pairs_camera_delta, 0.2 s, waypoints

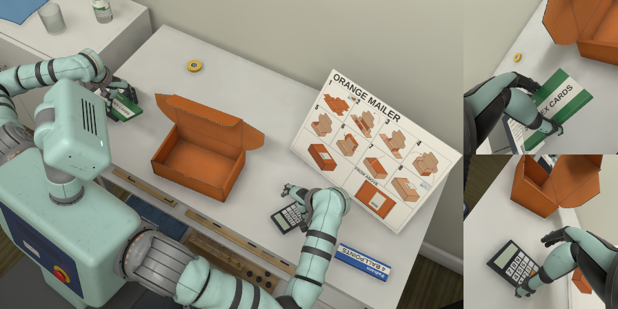R 179 150 1301, -1 54 84, -53 -72 45, 81, tips 13 -10 103, 17 89 104, 3 89 105. L -347 -156 1418, -15 70 70, -65 46 -60, 72, tips 13 1 105, 17 -83 106, 3 -83 106. Base. Camera 1989, 0 -55 -84

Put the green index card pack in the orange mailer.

R: position x=+0 y=+0 z=+0 thumb thumb_x=+0 thumb_y=+0 thumb_z=+0 middle middle_x=+0 middle_y=+1 middle_z=+0 | L: position x=+40 y=+44 z=-29 rotation rx=-2.3 ry=+1.0 rz=+2.2 grip=-15 thumb thumb_x=+1 thumb_y=-15 thumb_z=+1 index index_x=+0 index_y=+11 index_z=+2 middle middle_x=+0 middle_y=+5 middle_z=+0 | base forward=+0 left=+0 turn_left=+0.0
